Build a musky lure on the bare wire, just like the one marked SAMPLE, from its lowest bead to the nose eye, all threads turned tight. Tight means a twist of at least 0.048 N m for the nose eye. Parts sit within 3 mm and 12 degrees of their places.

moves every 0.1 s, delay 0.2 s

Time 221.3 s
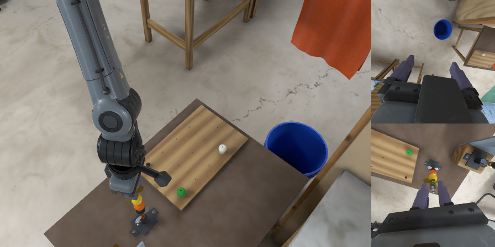C557 R472697329500600500488500401026e456569377 L663616481500600500431500427094e588544497

R500500500500449500500e500500500
R500500500500449500500
R500500500500449500500
R500500500500449500500
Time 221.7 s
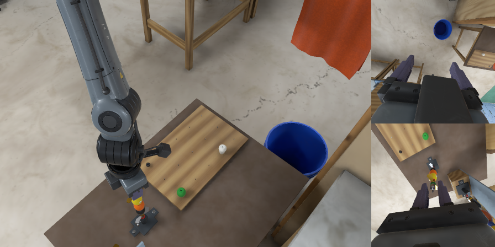C557 R472697329500600500562500422026e456569377 L663616481500600500431500427094e588544497

R500500500500461500500
R500500500500482500500
hold
hold
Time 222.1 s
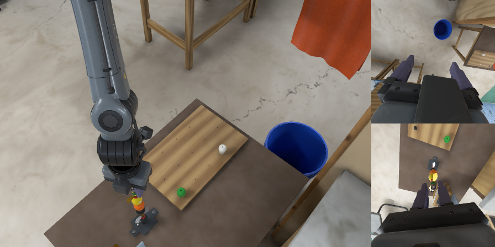C557 R472697329500600500597500475026e464567378 L663616481500600500431500427094e588544497

R500500500500500500480
hold
hold
hold
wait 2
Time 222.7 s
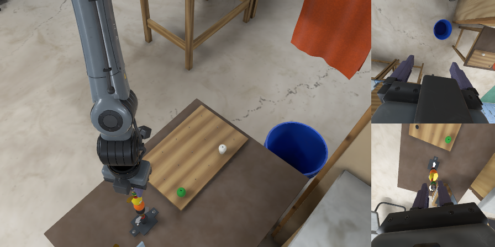C557 R472697329500600500597500477020e464567378 L663616481500600500431500427094e588544497

R500500500500512500500
R500500500500533500500
R500500500500547500500
R500500500500551500500
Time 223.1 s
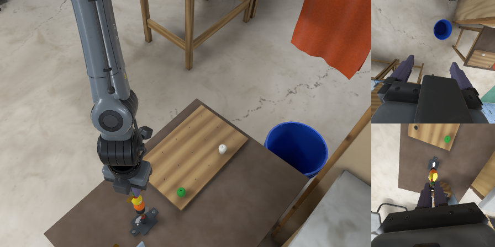C557 R472697329500600500595500469012e463567378 L663616481500600500431500427094e588544497

R500500500500551500500
R500500500500551499500
R500500500500551499500
R500500500500551500500
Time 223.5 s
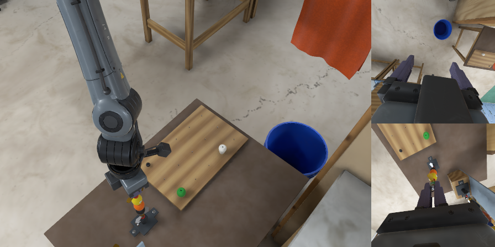C557 R472697329500600500548500412012e455569377 L663616481500600500431500427094e588544497

R500500500500551500500
R500500500500551500500
R500500500500551500500
R500500499500551500500
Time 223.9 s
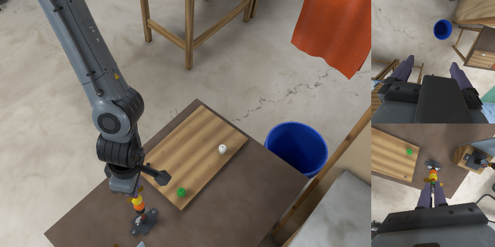C557 R472697329500600500471500404012e445574377 L663616481500600500431500427094e588544497

R500500499500551500500
R500500499500551500500
R500500499500551500500
R500500499500551500500
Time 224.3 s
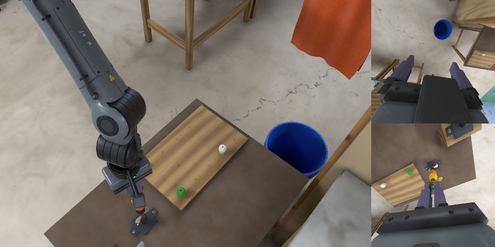C557 R472697329500600500411500454012e439579377 L663616482500600500431500427094e588544497

R500500499500551500500
R500500499500551500500
R500500499500551500500
R500500499500551500500
